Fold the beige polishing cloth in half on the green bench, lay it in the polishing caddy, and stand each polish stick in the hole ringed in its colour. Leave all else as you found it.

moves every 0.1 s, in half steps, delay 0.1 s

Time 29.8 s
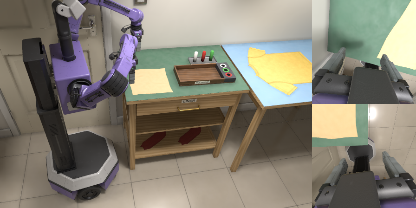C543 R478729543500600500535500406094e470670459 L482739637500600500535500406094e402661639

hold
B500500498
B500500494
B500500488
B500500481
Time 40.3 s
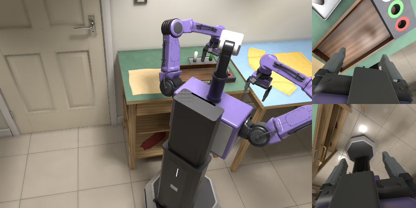C543 R646729518500600500580500440094e683670440 L599739601500600500580500440094e532660560

B506501577
B506501580
B506501584
B506501584
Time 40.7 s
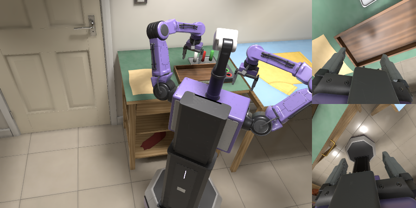C543 R634729537500600500592500460094e688670469 L569739606500600500592500460094e514660551

L498500500 B506502584
B506502583
B506502580
B506502576
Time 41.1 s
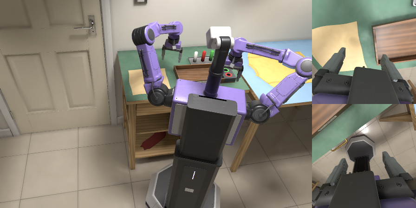C543 R616729552500600500599500484094e685670500 L536739603500600500599500483094e496660536

B505502572
B504502567
L502498500 B504502562
B504502556
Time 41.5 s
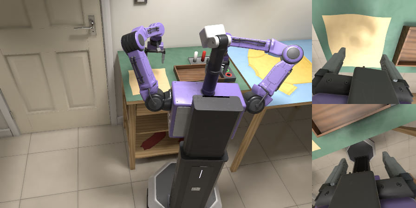C543 R599729562500600500600500504094e677670526 L510739595500600500600500504094e485660521

R502500500 B503502548
L502500500 B502502539
B501502531
B500502522
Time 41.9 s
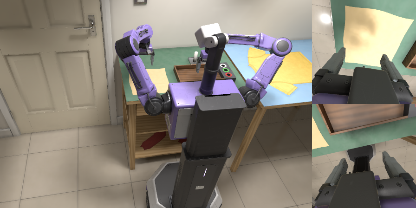C543 R588729566500600500599500517094e669670541 L495739588500600500599500517094e479660510

L502500500 B500502514
R502500500 L504500502
R502500500
hold
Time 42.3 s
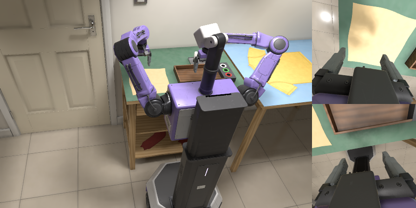C543 R585729567500600500598500520094e666670546 L492739585500600500598500520094e478660506

hold
hold
hold
hold
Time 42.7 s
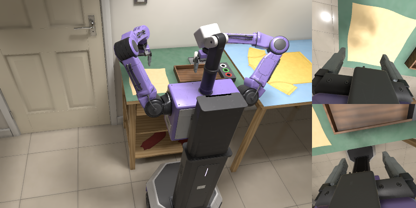C543 R585729566500600500598500520094e666670546 L492739585500600500598500520094e478660506

hold
R492506500500490500497 L498502494500508500497 B500500500
R480512499500480500489 L497506488500518500490
R460524498500460500500 L493514476500536500500
R440534498500442500491 L490520465500552500493
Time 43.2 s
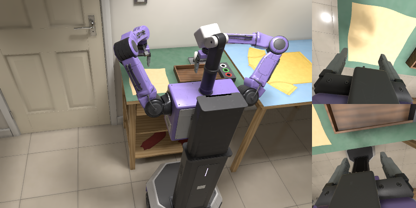C543 R584730566500600500597500524083e665670546 L492739585500600500599500517084e477661505

R426544497500428500500e438520562 L489524457500564500500
R420548497500420500491e430528568 L487526453500572500492
R416552495500418502500e426536568 L487528451500574500500
R416552497500416502491e422540563 L487528451500576500492
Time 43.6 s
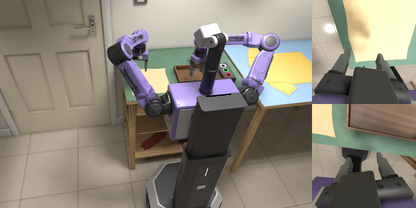C543 R574736566501600500583499556065e656672555 L490743578500600500599500485069e470663501

R416552497500416502500e420544559 L487528449500576500500
R416550497500414502491e418548555 L487528449498576500492e432558464
R414552497500414502500e417552551 L487528449498576500500e418582465
R414552497500414502492e417558545 L487530449498576500493e412608469
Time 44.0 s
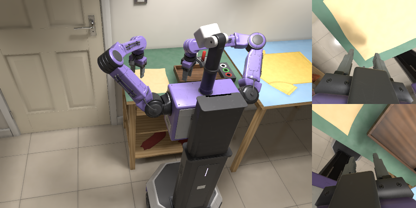C543 R560744566501600500548500588047e643678565 L488747570500600500584500445053e460670494

R416550497500418502500e417560539 L487530451500574500500e414622469
R422546495502422502497e424560531 L487530451500574500493e428624468
R438538496502436502500 L487526453500572502500e444612467
R456528497502454502500 L487526455500568502497e458602467
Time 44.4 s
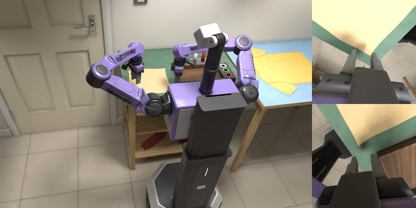C543 R547752565501600499504501600036e630688572 L486752562501600500553500415039e446688489

R474516500500472500500 L488520463500556502500
L492516471500540500500
L495508484500524500500
hold
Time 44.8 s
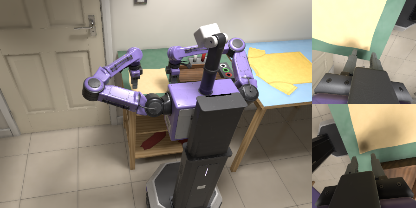C543 R541756565501600500483500599036e624692573 L484755556500600500522500402036e441702484

hold
hold
hold
R500510500 L502510500
R500522500 L502522500
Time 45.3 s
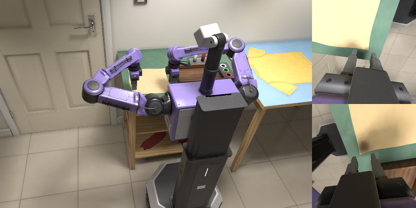C543 R541756565500600500482500598036e624693573 L484756555500600500517500402036e440704483

R500544500 L502544500
R502560500 L502560500
R502564500e497534512 L502564500
R502560498e497534512 L502558500
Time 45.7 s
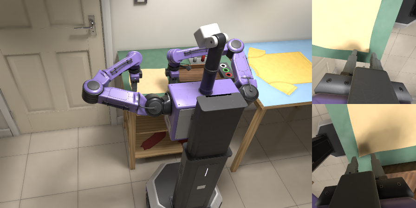C543 R541761565500600500482500598036e623695574 L484762555500600500517500402036e440705484

R500542498 L502542500
R500528498 L502526498
L500514498
R500510500500500500490 L500510498500500500490
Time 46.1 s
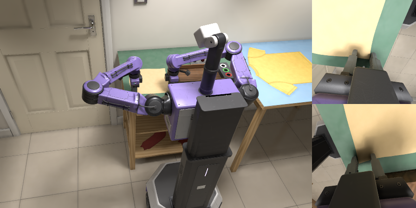C543 R541769565500600500482500598036e623699576 L484769555500600500517500402036e440707484

R500510498498500500488 L500510498498500500490
R500510496498500500490 L502510496496500500490
R502510492498500500490 L502510492496500498490
R503510490498500500490 L503510490496500498490
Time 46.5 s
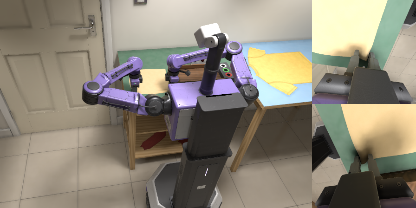C543 R541769565499600501482499598023e623699576 L484769555499600501518502402026e440707484

R503510488496500498492 L503510488496500498491
R503510488496500498493 L503510488496500500492
R503510490496500498495 L501510490496500500495
L500510492496500500495
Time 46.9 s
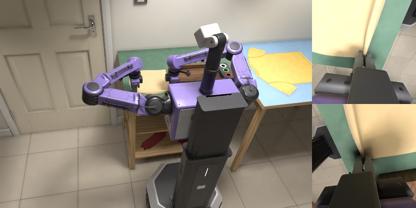C543 R541769565499600501483499599009e623699576 L485769555500600501518501402009e440708484

R500504496 L500504496
R500494498 L498496498
R500482504 L498482502
R500470508 L498470508
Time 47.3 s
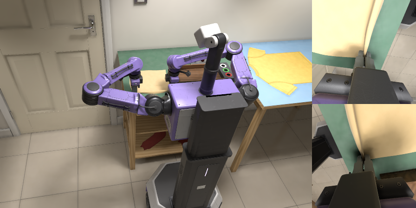C543 R541769564500600500483500599008e623698576 L485769554500600500518500402007e440708484

R499464510e504488496 L499464510
R500470508 L500468508
R500480504
hold
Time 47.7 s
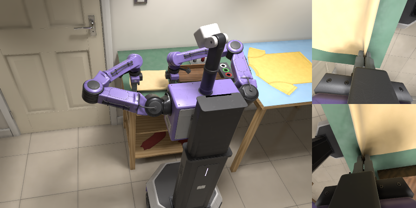C543 R541764565500600500483500598008e624697575 L485764555500600500518500402007e440705484

hold
L500498500
hold
hold
R498492508 L498490508
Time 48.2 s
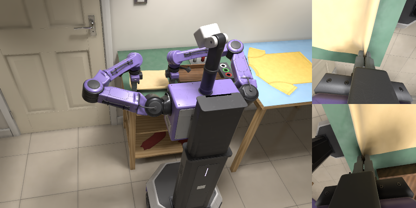C543 R541763566500600500483500598008e624696575 L484763556500600500518500402007e440704485

R495480520 L497480520
R492460540 L493460542
R488448559 L490448562
R485444579e490492495 L487444579
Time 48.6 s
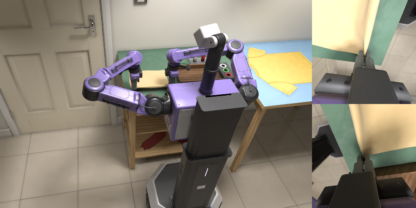C543 R540760568500600500483500598008e624695574 L484760558500600499518499402007e441701487

R482450593e482502499 L482450593
R480464605e474512500 L480464603e531458576
R477480609e466520502 L479480611
R477502611502500500500e460532504 L479502613
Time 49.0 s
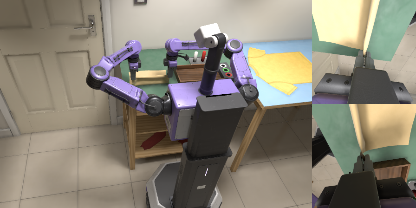C543 R538752582500600499483501598008e621695574 L481752572500600499518499402007e446692497

R479522609 L479522611
R482544601 L480544601
R485560589 L482560591
R486572571 L486570571
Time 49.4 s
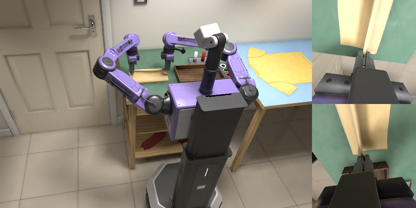C543 R534753599500600499483501598008e614700574 L478754590500600499518499402007e452690511

R489574551 L489574553
R494562534 L492562532
R497546518502500500514 L495546518502500500515
R497526512 L495526510
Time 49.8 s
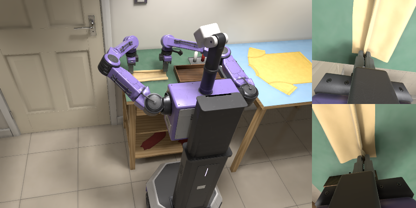C543 R532765609500600499483501598008e609707575 L476765600500600499518499402007e456693521

R498514508e496516500 L497512510
R497506514 L497506514502500500500
R497500520500500500503 L497502520
R494490532 L494492530
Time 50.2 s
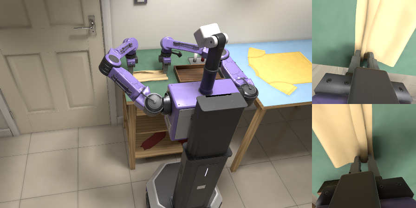C543 R532768611500600500483500598022e607710575 L476768602500600499518499402022e456695522

R494478536500500500504 L494478536500500500507
R497460520 L497460520e509498511
R502448492 L502446492e497486486
R509448448 L509446446
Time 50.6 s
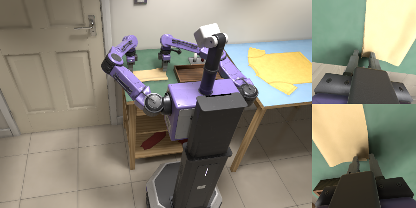C543 R531765616500600499483501598029e603710573 L475765606500600499518499402029e459695526

R517456411e569456514 L516456409502502500500
R523468383e577456515 L519468385
R526478377e572456508 L521480379
R522484395e554466503 L520486397
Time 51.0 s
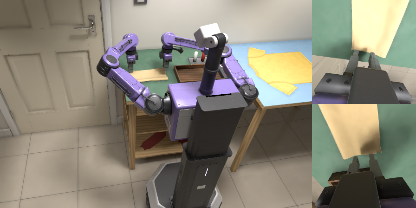C543 R533758605500600500483500598029e611704575 L477758595500600501517501401029e453691515

R519490421498502500500 L515492421
R511496453 L509496452
hold
hold
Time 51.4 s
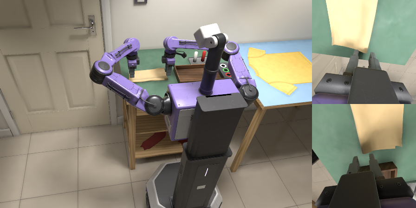C543 R536756591500600501483499599029e619699575 L479756581500600501517501401029e448692503

hold
hold
hold
R496508502500498500500 L502508500
R494520506 L500520502500498500500
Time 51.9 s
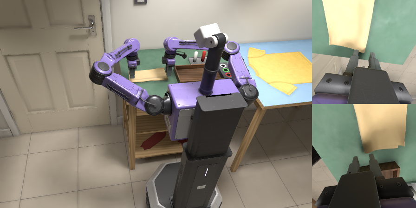C543 R536756590500600500483500599029e619698575 L479756580500600500517500401029e448692503

R487542509500496500500 L500542504500496500500
R487558511500496500500 L500558504
R489566509e485542509 L500566502
R494562506 L500562502500498500500
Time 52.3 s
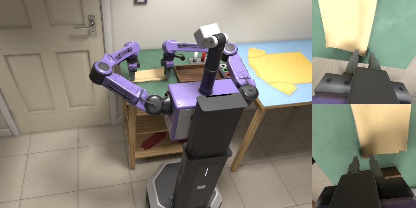C543 R534762591500600500482500598029e617701575 L479762581500600500518500402029e448693504

R496546502 L500546500
R500528500 L500528500
L500512500
R500510500500500500491 L500510500500500500491
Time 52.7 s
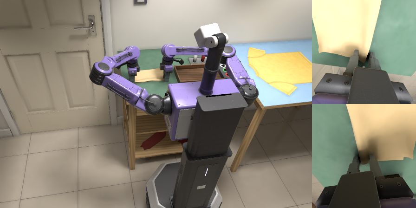C543 R534769592500600500481500598029e616706576 L479769581500600500519501402029e447695506

R500510498 L500510498
R500510496498500500490 L500510496498500500482
R500510494 L502510492
R500510492498500500494 L500510492496500498495e496510498
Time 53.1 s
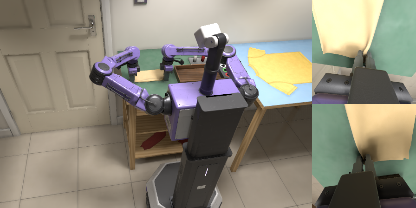C543 R534769592500600501481499598011e616706576 L479769581499600501519501402010e447695505

R502510492498498500494 L501510490496500498495
R502510496 L500510492
hold
R502508496498500498500
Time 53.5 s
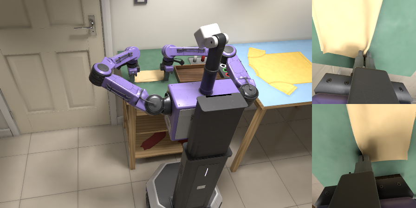C543 R534769591499600501481499598003e617706576 L479769580500600501519501402008e447696505

R500502498 L500504496
R500494502 L500496500
R500482506 L498482504
R500468508 L498470508
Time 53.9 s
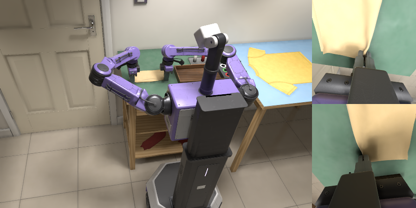C543 R534768591500600500481500598002e616706576 L480769580500600500519500402008e447696505

R500464508 L500464508500500500500
R498468506 L500468506
L500480504
R500490504
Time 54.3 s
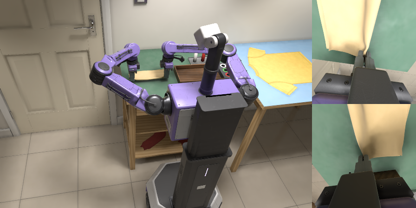C543 R534763592500600500481500598002e616703576 L479763581500600500519500402008e447694505

hold
hold
R500500500
hold
R498494504 L500494504
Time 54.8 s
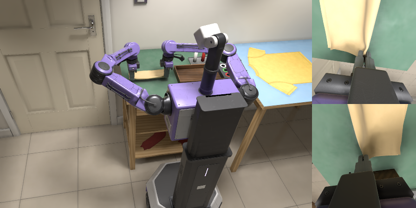C543 R534763592500600500481500598002e616702575 L479763581500600500519500402008e448694505

R497480510e496502500 L497480510
R495454522 L497454522
R494424532 L494422534
R492394538 L496394538e527462520
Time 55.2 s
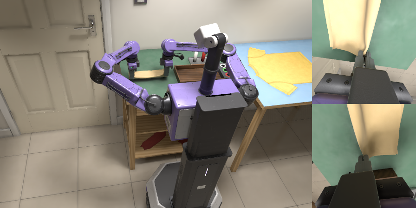C543 R533760594500600500481500598002e615702575 L479760583500600500519500402008e448692506

R492374532 L496374534e529458516
R500368526 L502368526
R513374519 L513374521
R537396522e513458485 L539396522
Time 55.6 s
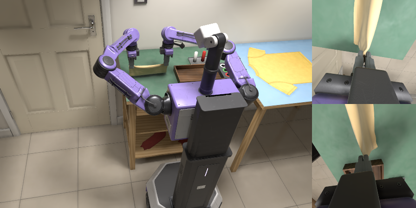C543 R532742599500600500481500598002e611695572 L478742588500600500519500402008e453686508

R568428528e548472501 L570428530
R600458538e583486513 L600460538
R623482546e605496518 L621482545
R633494548500502500500e615502515 L633494548
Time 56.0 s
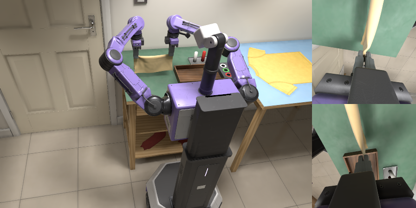C543 R541728603500600500481500598002e617689571 L487728593500600500519500402008e461678513

R637498546e616508511 L637498548
R639500547e612510505 L639500549500502500500
R639502547e606514498 L639502549
R639502549e601516492 L639502549
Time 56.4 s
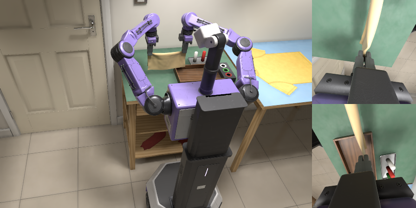C543 R562727611499600501481499598002e635690573 L508727600500600499519499402008e474674524

R639502549e593518488 L639502549
R639500549e587520485 L639500549
R639500547e581520483 L639500549
R637502546e573522482 L637502548
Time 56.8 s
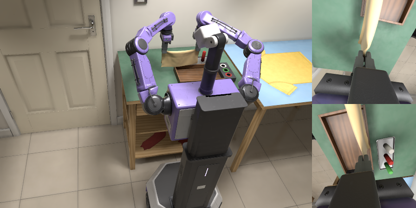C543 R585727618499600500481500598002e651693571 L531727608499600499518499402008e491675535

R635506546500502498500e567522480 L633506548502502498500
R618520539e559526482 L618520541
R594542528e551534487 L594542532
R564566508e549542489 L565566512
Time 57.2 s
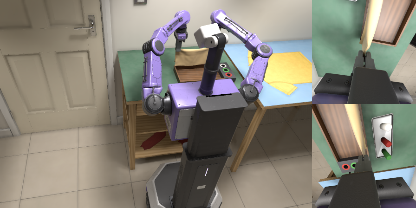C543 R606728626500600500482500598002e663696568 L552728616500600499518499402008e511682543

R537582486e551548485 L537584488
R520586461 L520586461
R514578437 L514580439
R515570423 L513570425
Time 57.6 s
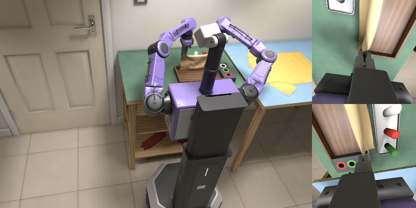C543 R615740625500600500482500598002e671703566 L561740615500600499518499402008e515685545

R515566419 L513566421
R515566423 L513566423e465478484
R512570429 L512568429e473488490
R512570433 L512568433e478492493
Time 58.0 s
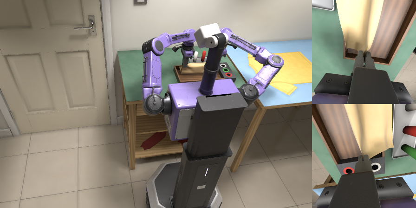C543 R617751613500600501482499598002e681708559 L563751603500600500518500402008e508680542

R510568436 L512568437e486496495
R509558444 L509558444e492496498
R507546456 L507546456e494498498
R504530472 L504530472e498498500
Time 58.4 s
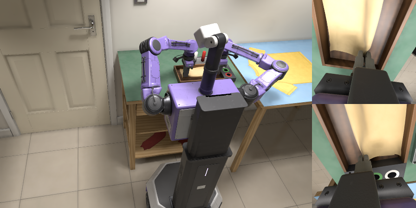C543 R619762603500600501482499598002e687713554 L565762593500600500518500402008e505679541

Le498500500
R500506494
hold
hold
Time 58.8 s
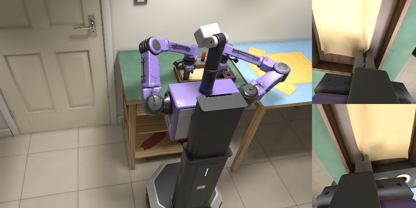C543 R620766599500600500482500598002e689714552 L565766590500600500518500402008e505678541

hold
R500500496500500500514 L500500496500500500508
R502502494 L500502494
R502502492 L502502492
R502500492 L502500492
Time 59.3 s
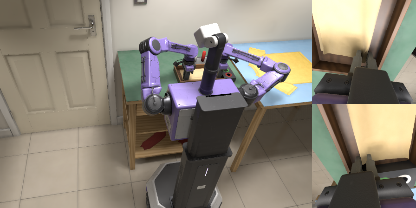C543 R620766599500600500482500598016e689714551 L566766589500600500518500402016e505678541

R501494490 L503496490
R501482488 L501488488
R500456492 L501464488
R498430500498500500504 L499438488500500500513
